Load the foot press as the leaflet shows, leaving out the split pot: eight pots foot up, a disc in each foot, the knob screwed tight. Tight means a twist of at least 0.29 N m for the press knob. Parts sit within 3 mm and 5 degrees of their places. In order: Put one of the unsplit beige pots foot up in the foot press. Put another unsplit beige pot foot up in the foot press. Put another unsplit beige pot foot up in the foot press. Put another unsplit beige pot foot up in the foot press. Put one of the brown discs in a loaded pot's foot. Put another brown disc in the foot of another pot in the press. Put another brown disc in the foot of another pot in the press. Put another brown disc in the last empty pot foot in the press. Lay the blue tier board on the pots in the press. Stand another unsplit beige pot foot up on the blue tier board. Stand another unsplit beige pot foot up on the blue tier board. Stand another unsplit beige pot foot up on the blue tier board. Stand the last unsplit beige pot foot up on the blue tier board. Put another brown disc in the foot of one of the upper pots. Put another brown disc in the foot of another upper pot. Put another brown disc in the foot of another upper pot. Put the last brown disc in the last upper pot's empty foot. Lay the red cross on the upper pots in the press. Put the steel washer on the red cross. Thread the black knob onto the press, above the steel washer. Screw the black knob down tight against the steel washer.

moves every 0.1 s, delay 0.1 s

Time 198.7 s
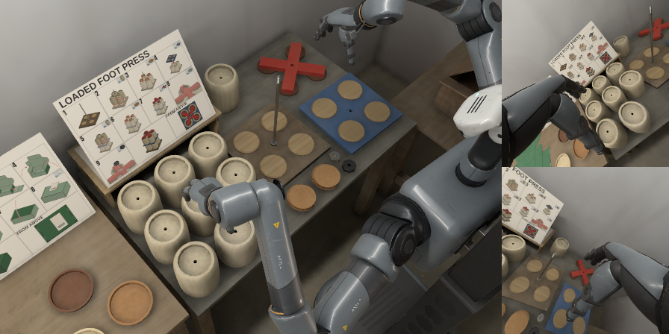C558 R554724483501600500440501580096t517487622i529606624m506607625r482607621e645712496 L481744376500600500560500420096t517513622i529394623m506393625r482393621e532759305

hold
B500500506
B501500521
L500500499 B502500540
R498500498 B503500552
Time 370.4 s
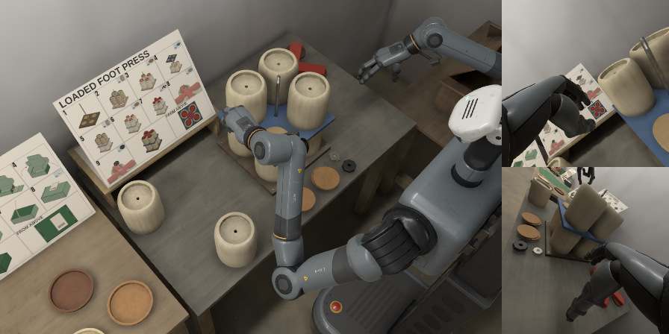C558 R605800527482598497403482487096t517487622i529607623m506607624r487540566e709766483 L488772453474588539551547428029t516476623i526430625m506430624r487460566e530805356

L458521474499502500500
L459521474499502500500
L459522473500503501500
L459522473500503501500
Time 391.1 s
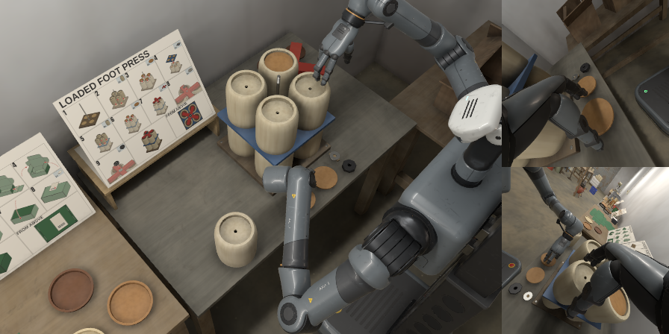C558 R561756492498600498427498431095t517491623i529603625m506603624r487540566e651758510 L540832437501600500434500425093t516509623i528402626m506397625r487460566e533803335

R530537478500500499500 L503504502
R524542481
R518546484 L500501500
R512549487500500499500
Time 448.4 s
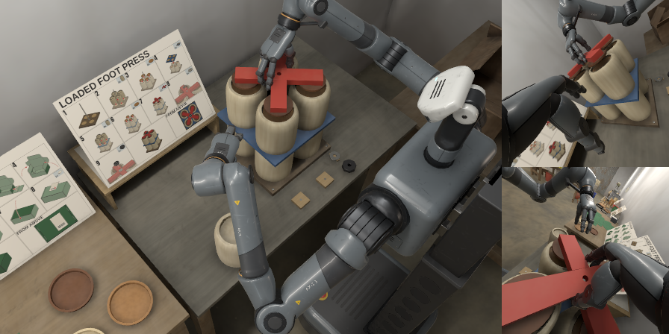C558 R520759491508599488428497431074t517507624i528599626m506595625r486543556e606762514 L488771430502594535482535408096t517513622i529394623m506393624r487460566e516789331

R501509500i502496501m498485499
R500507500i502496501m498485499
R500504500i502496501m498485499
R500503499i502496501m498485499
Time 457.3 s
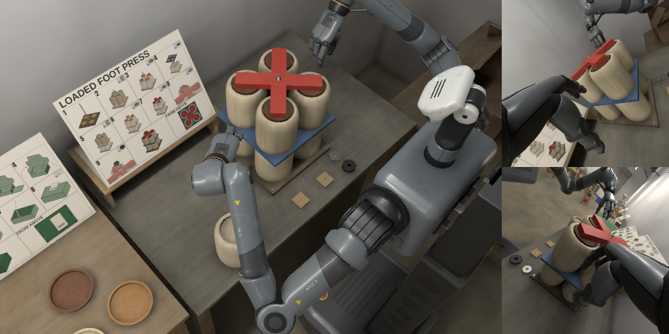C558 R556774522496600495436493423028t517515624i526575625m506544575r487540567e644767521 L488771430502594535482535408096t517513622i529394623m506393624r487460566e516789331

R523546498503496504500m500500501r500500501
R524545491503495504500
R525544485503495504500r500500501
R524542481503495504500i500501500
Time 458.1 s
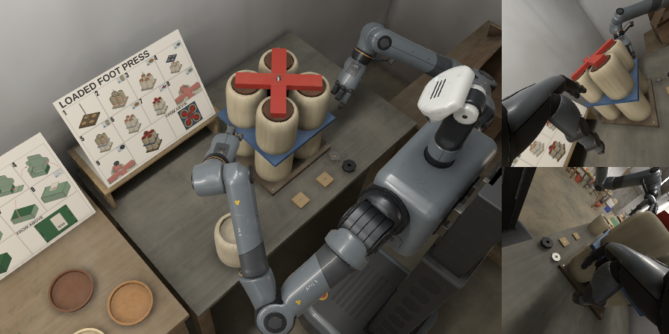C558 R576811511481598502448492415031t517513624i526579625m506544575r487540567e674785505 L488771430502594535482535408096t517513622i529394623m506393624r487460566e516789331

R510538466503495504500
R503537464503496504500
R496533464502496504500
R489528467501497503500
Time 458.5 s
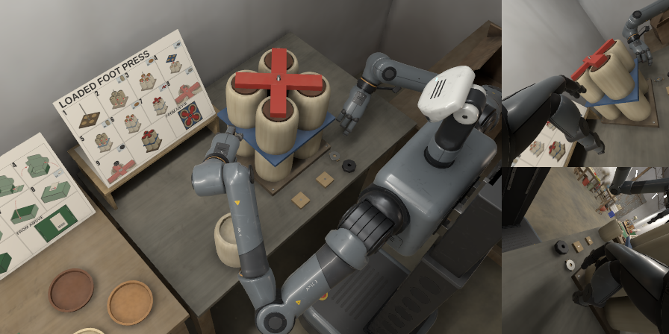C558 R580827496475597505454492412031t517513624i526579625m506544575r487540567e684790494 L488770430502594535482535408096t517513622i529394623m506393624r487460566e516789331

R484523470
R482519474
R485513481
R489508488
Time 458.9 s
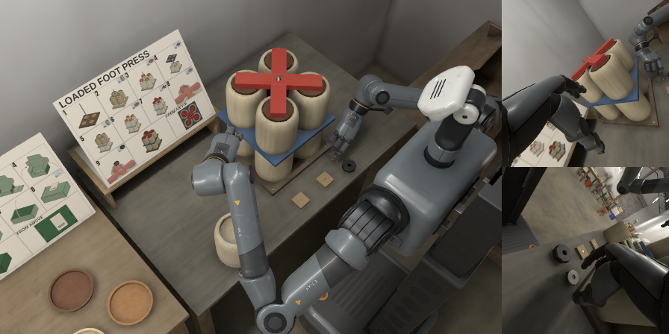C558 R573837484473596505456492411031t517513624i526579625m506544575r487540567e681795491 L488771430502594535482535408096t517513622i529394623m506393624r487460566e516789331

R494504494
hold
hold
R500500500
hold
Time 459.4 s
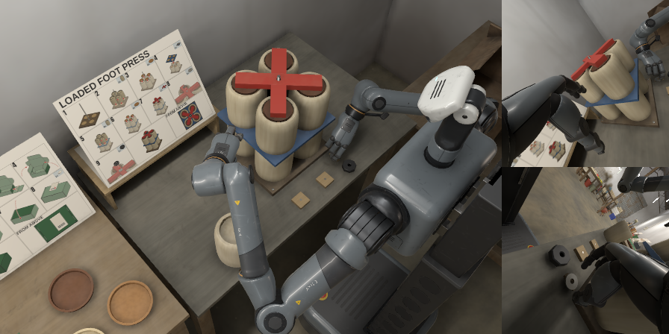C558 R571838482473596505456492411031t517513624i526579625m506544575r487540567e679797491 L488771430502594535482535408096t517513622i529394623m506393624r487460566e516789331

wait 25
R501506500
R501512500501500499500
R501513499
R500510499
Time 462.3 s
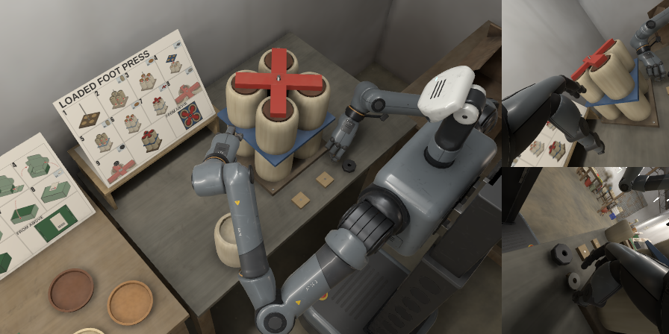C558 R571841482474596505456493411031t517513624i526579625m506544575r487540567e679798490 L488770430502594535482535408096t517513622i529394623m506393624r487460566e516789331

R501509500
R501508501
R500505500
hold
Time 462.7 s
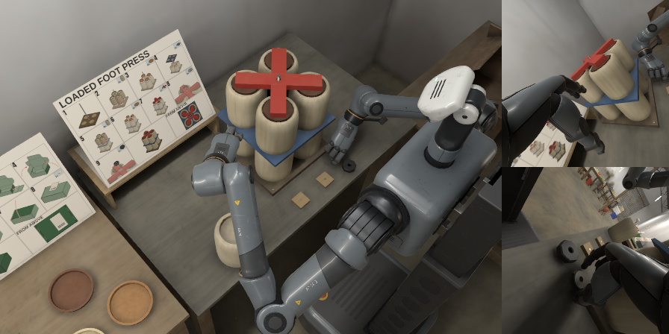C558 R571845482474596506456493411031t517513624i526579625m506544575r487540567e679798490 L488771430502594535482535408096t517513622i529394623m506393624r487460566e516789331

hold
Rt500503500i500497500
Rt500509500i499492500
Rt500512500i499488500
Rt500512500i499489500
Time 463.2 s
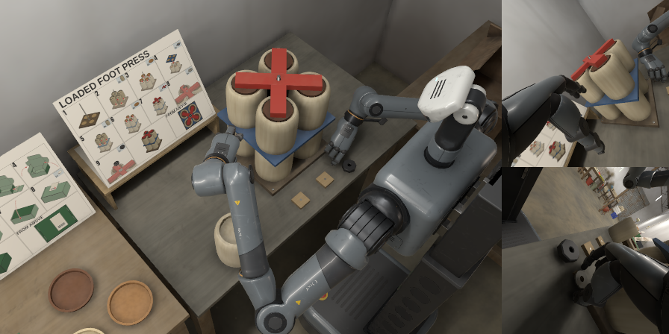C558 R571845481474596506455494411028t517515624i526575625m506544575r487540567e679799490 L488771430502594535482535408096t517513622i529394623m506393624r487460566e516789331

Rt500509500i499495500
Rt501500499
Rt502503499i500494498m500500498r500500498
Rt502505499i500493498m500500497r500500497
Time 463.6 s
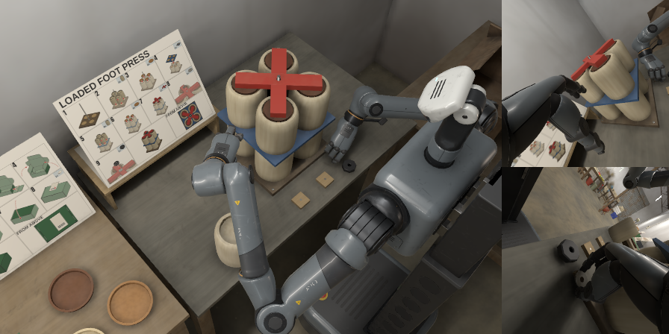C558 R571845481474596506456493411017t516522624i525568625m506544575r487540567e679799490 L488771430502594535482535408096t517513622i529394623m506393624r487460566e516789331

Rt501507499i499492498m500500497r500500497
Rm500500497r500500497
Rm500500497r500500497
Rt501505499i500496499m500500497r500500497
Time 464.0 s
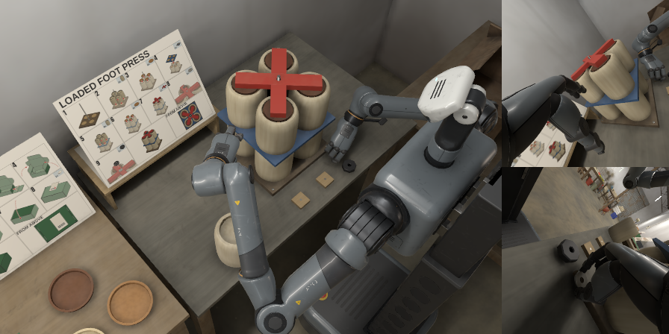C558 R571845481474596506456493411017t516522624i525567625m506544572r487540563e679799490 L488770430502594535482535408096t517513622i529394623m506393624r487460566e516789331

Rt501504499m500500497r500501498
hold
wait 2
R499501501
hold
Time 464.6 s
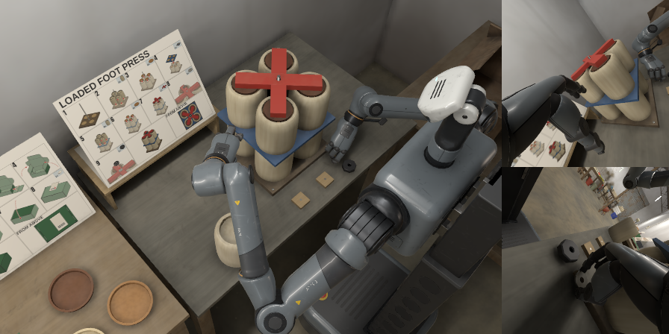C558 R571845481474596506456493411017t516522623i525567625m506544568r487541560e679799490 L488771430502594535482535408096t517513622i529394623m506393624r487460566e516789331

hold
hold
Rt501505500m500500501
Rt501506500i500495499
Ri500494499m500500499
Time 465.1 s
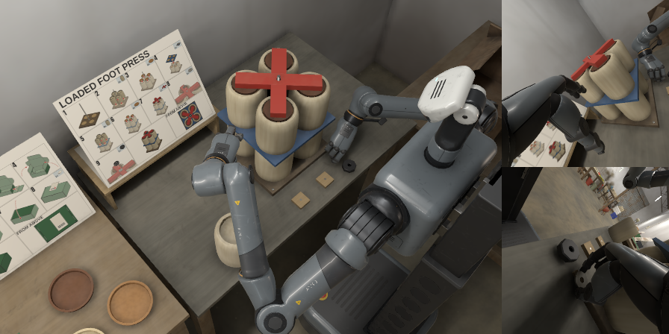C558 R571845482474596506456493411017t516522623i525567625m506544568r487541560e679799490 L488770430502594535482535408096t517513622i529394623m506393624r487460566e516789331

R500500500t501507499i499493499r500500499
R500499500m500500498r500501498
R500496500m500501498
R500494500t501505499i500495498m500500499
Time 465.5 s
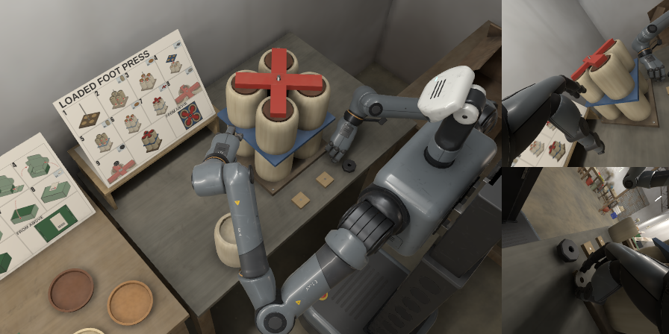C558 R571845482474596506456493411017t516522624i525567625m506544567r487542559e679799490 L488771430502594535482535408096t517513622i529394623m506393624r487460566e516789331

R500493500t501504499m500500501r500499501
R500493500r500499502
R500493500i500496499m500500502
R500493500
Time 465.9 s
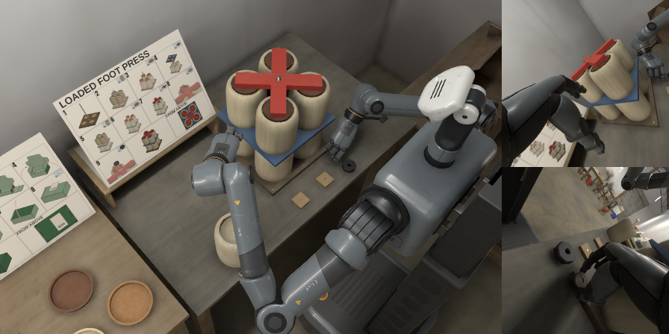C558 R571842482474596506456493411017t516521623i525566624m506544567r487541560e679798490 L488770430502594535482535408096t517513622i529394623m506393624r487460566e516789331

R500494500
hold
hold
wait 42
R503494503
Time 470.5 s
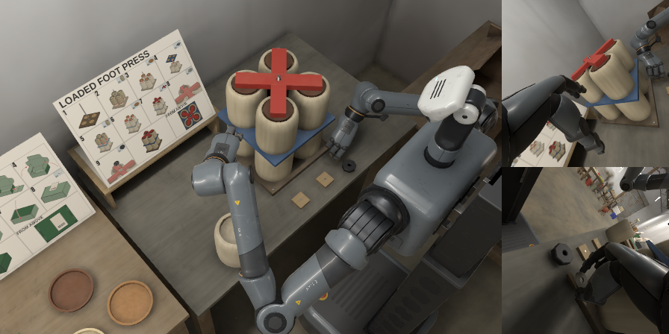C558 R571840482474596506456493411017t516521623i525567625m506544568r487541560e679797491 L488771430502594535482535408096t517513622i529394623m506393624r487460566e516789331

R507488506
R513482511e510492499
R517479515
R518476517
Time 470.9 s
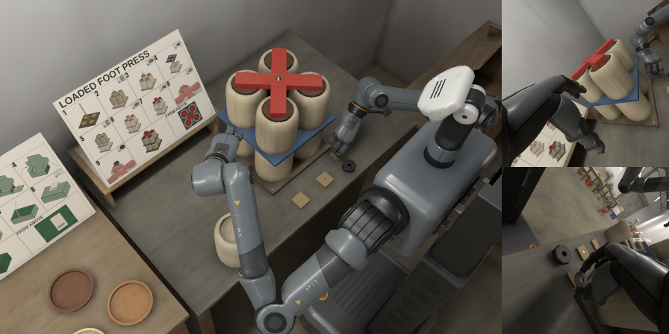C558 R574836484474596506455493411017t516521623i525567625m506544568r487541560e681795491 L488771430502594535482535408096t517513622i529394623m506393624r487460566e516789331

R517474519t502505500m500500501r500500501
R514472519t502506499
R512472518i499495499m500500499
R510471517t501507499i499494499r500500499
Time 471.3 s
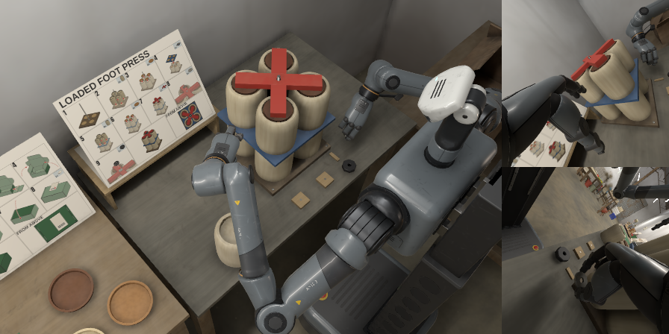C558 R581824492474596506455493411017t517521624i525567625m506544569r487541561e686789492 L488771430502594535482535408096t517513622i529394623m506393624r487460566e516789331

R507470517499500500500t501507499i499493499m500500498r500500498
R504468517m500500498
R502468517r500501498
R499468516
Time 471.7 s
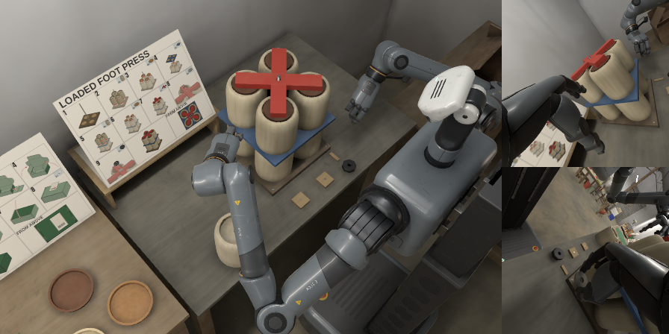C558 R584811500473596505455492411017t516522623i525567625m506544567r487541559e686786495 L488770430502594535482535408096t517513622i529394623m506393624r487460566e516789331

R496468514t501506499i499494498
R494467513t501504500i499496499m500500501r500500501
R492467511r500499502
R489467509m500500502
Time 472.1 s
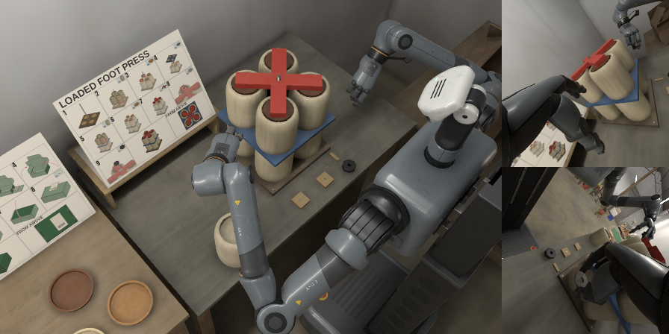C558 R583797506473596505456492411017t516522624i525567625m506544566r487542558e682782501 L488771430502594535482535408096t517513622i529394623m506393624r487460566e516789331

R486467506
R484468503
R483469501500500501500
R482470500
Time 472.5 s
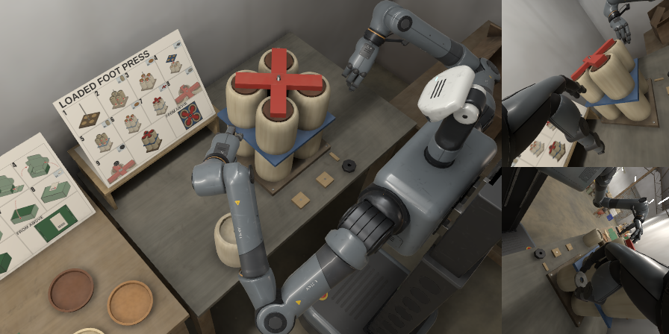C558 R577783509474596505456492411017t516522624i525567625m506544568r487541560e673776509 L488771430502594535482535408096t517513622i529394623m506393624r487460566e516789331

R480470498
R478471496
R477472494
R477473492
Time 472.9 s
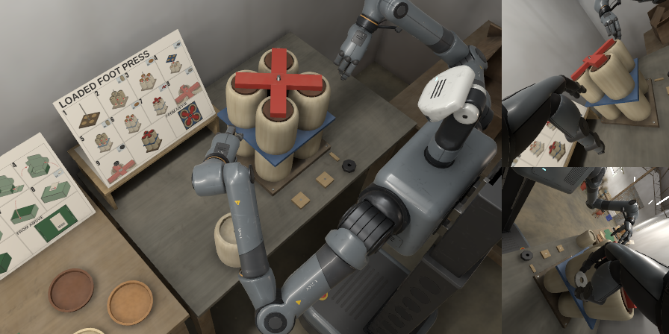C558 R569770508473596505456492410017t516522624i525567625m506544568r487541560e663770516 L488770430502594535482535408096t517513622i529394623m506393624r487460566e516788331

R476474491t501505499i500495499m500500501r500500501
R476475491
R475476491
R474477490
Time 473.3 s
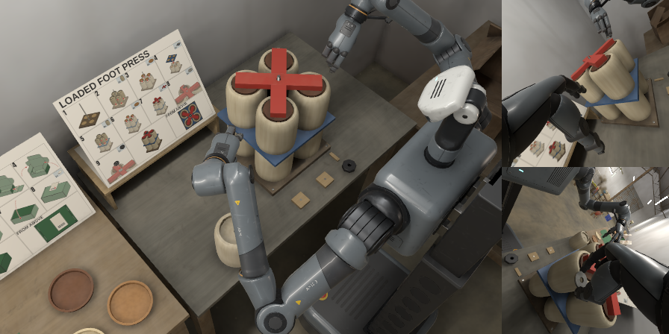C558 R558759504474596505456492410017t516522624i525567625m506544569r487541561e650764521 L488771430502594535482535408096t517513622i529394623m506393624r487460566e516788331

R473479489
R472481489
R470484489499500501500
R469487489t501506499i500494498m500500499r500500499
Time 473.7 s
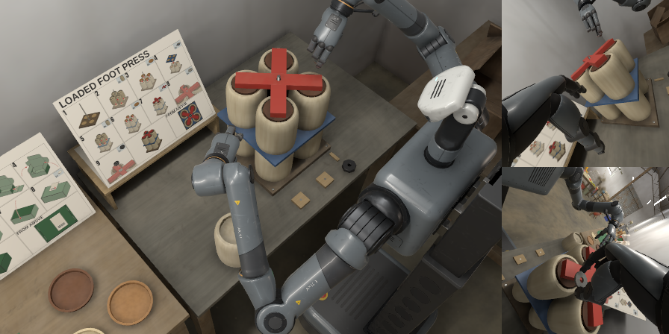C558 R547750499474596505457492410017t517522624i525567625m506544569r487541561e636758523 L488771430502594535482535408096t517513622i529394623m506393624r487460566e516788331

R467491489
R466497490t501507499i500493498m500500498r500500498
R466503491m500500498
R468509492m500500498r500501498
